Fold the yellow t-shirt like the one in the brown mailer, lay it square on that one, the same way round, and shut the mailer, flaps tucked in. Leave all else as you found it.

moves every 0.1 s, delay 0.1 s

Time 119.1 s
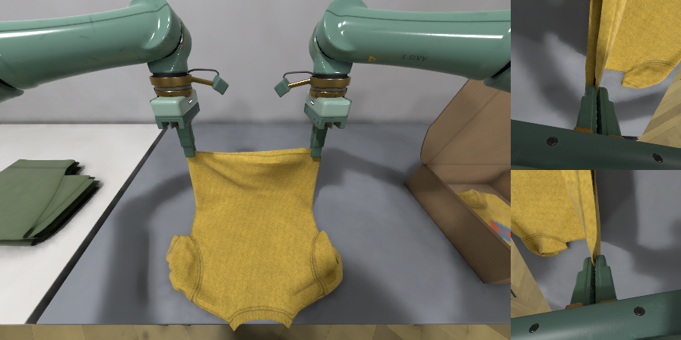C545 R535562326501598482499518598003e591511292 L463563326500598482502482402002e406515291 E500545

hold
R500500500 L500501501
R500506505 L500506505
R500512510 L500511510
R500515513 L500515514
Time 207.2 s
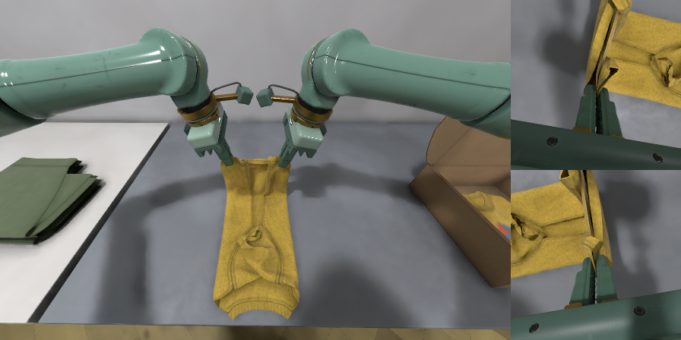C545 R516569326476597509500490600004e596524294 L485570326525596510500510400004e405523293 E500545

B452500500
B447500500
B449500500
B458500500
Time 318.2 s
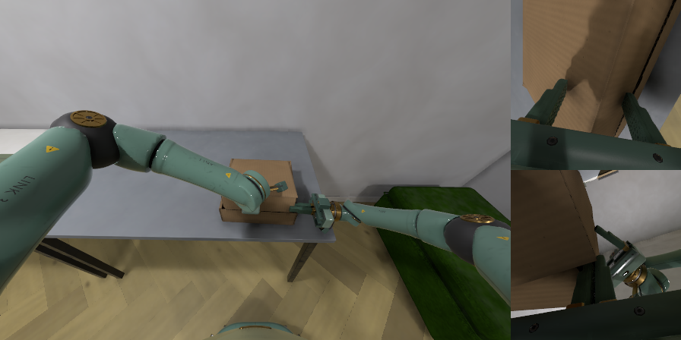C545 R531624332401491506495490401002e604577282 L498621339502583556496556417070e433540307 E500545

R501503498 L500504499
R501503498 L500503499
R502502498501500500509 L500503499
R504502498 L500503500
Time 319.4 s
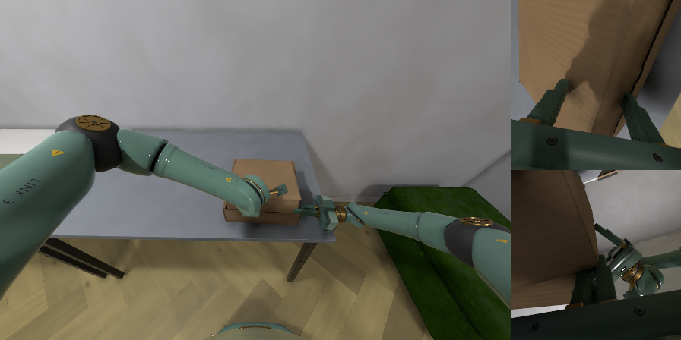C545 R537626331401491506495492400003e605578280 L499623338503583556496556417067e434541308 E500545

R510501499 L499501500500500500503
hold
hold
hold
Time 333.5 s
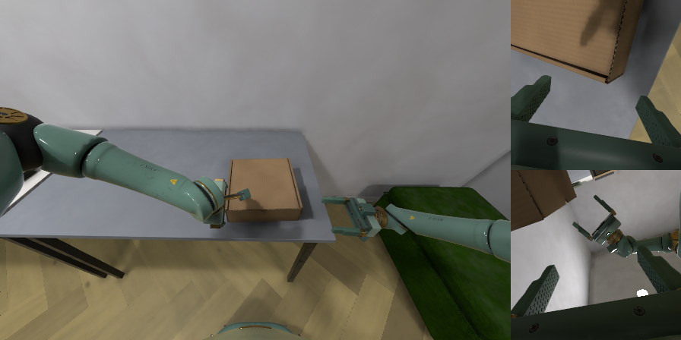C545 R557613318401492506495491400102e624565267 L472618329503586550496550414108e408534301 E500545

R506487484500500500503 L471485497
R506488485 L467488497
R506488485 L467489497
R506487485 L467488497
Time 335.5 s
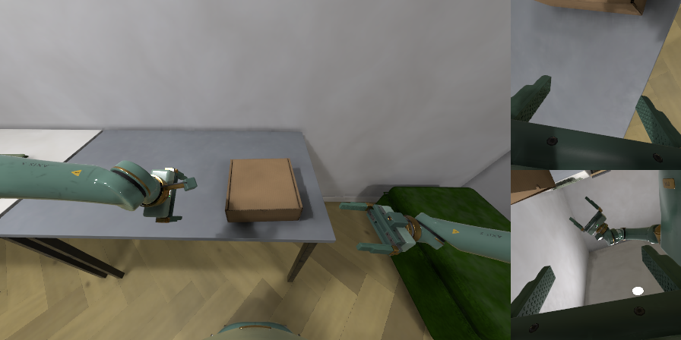C545 R562602305401492506495492400110e633555254 L444607326503587550496550413108e379530278 E500545

hold
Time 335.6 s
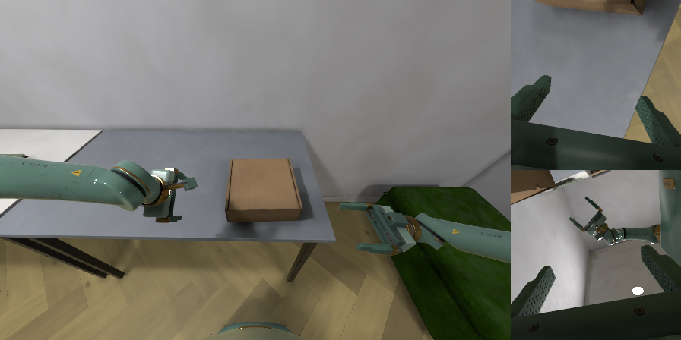C545 R562602305401492506495492400110e633555254 L444607326503587550496550413108e379530278 E500545

hold
hold
hold
hold
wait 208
done
